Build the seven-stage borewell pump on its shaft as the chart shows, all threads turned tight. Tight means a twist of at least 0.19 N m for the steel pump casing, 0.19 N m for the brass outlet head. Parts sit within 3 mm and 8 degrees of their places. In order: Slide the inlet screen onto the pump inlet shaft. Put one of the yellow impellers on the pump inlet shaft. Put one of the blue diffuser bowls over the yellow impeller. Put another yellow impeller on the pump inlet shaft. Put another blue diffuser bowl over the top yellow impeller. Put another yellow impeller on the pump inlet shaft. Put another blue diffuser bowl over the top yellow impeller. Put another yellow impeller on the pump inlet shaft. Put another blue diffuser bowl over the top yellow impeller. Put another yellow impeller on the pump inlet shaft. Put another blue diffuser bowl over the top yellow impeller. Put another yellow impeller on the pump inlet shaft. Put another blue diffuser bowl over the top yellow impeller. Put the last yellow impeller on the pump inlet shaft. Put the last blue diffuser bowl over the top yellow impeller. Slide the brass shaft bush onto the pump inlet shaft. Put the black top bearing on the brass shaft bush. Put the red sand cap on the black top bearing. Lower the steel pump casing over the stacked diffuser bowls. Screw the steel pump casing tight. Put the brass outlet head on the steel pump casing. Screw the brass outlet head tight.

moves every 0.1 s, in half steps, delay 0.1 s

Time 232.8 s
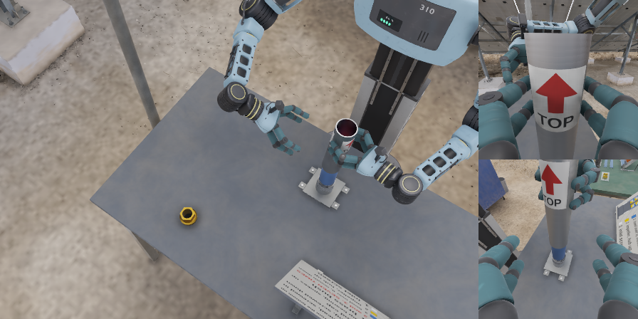C563 R531790418583550475472500404095t519444631i519555631m481556631r481444631e506757506 L561787410428499569569500572052t518533630i519465631m481465631r481533631e661778419

L504586500
L506584498i499522495m499522495
L506578498
L507564500i499522495m499522495r499481495
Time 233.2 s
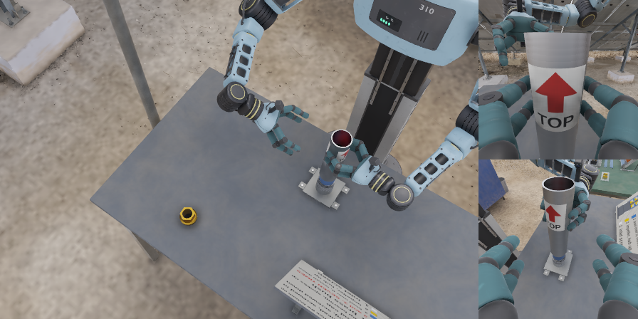C563 R531790418583550475472500404095t519444631i519555631m481556631r481444631e506757506 L561802410428499569569500572052t518533630i519465631m481465631r481533631e657778419

L509546499
L509530499
L508520497
L508510497
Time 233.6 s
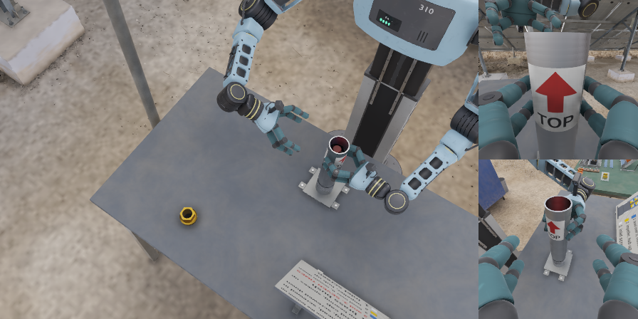C563 R531790418583550475472500404095t519444631i519555631m481556631r481444631e506757506 L561810410428500569569500572052t518533630i519465631m481465631r481533631e653778418

hold
R507498500
hold
hold
